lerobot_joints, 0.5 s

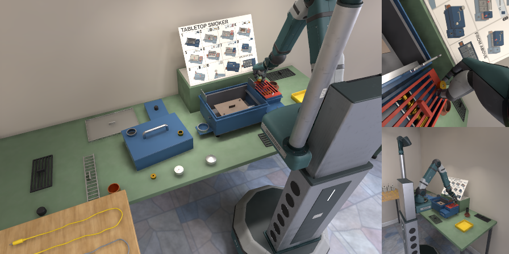R joints 2 27 132 -18 -24, 529 -19 155, 7 -25 -97, 96 29 0, 12, tips 16 28 125, 16 67 125, 6 43 74. Torso joints 650. Base. Camera -532 672 960, 70 -18 -69, -28 -96 -3
{"j1.pos": 2.4, "j2.pos": 27.1, "j3.pos": 131.8, "j4.pos": -18.2, "j5.pos": -24.0, "grip.pos": 12, "thumb_x.pos": 15.6, "thumb_y.pos": 28.3, "thumb_z.pos": 124.6, "index_x.pos": 15.5, "index_y.pos": 66.8, "index_z.pos": 125.3, "middle_x.pos": 6.5, "middle_y.pos": 43.4, "middle_z.pos": 74.5, "t1.pos": 649.5, "forward.pos": 0.0, "left.pos": 0.0, "turn_left.pos": 0.0}

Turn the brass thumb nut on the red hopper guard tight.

{"j1.pos": 2.8, "j2.pos": 27.2, "j3.pos": 131.0, "j4.pos": -16.7, "j5.pos": -18.3, "grip.pos": 0, "thumb_x.pos": 18.3, "thumb_y.pos": 57.3, "thumb_z.pos": 114.0, "index_x.pos": 19.5, "index_y.pos": 39.2, "index_z.pos": 115.7, "middle_x.pos": 6.5, "middle_y.pos": 43.4, "middle_z.pos": 71.5, "t1.pos": 649.5, "forward.pos": 0.0, "left.pos": 0.0, "turn_left.pos": 0.0}
